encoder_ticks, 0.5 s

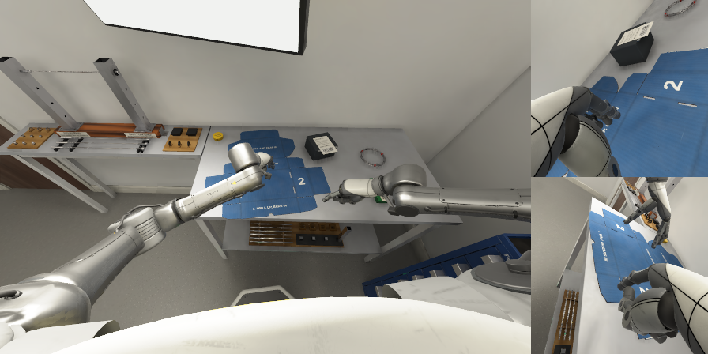R joints 26 87 -69 128 56 -20 3, 436 -340 862, 0 1 -100, 57 83 0, 0, tips 27 86 101, 31 119 131, 6 43 69, -10 40 64. L joints 39 18 -59 100 20 -71 40, 598 -57 868, 0 1 -100, -83 56 1, 104, tips 9 10 133, 25 -112 135, 7 -113 135, -11 -113 131. Torso joints 799. Base. Head -6 53. Camera 129 -11 1489, 60 -6 -80, -11 -99 0
2343,3036,1260,3502,2686,1820,2078,0,27,86,101,31,119,131,6,43,69,-10,40,64,2496,2254,1382,3185,2279,1235,2501,104,9,10,133,25,-112,135,7,-113,135,-11,-113,131,799,0,0,2048,1977,2650

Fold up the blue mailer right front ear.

2341,3036,1262,3504,2682,1818,2082,0,28,85,102,32,119,131,6,44,69,-10,40,64,2469,2240,1365,3127,2250,1296,2492,104,9,10,133,25,-112,135,7,-113,135,-11,-113,131,799,0,0,2048,1977,2650
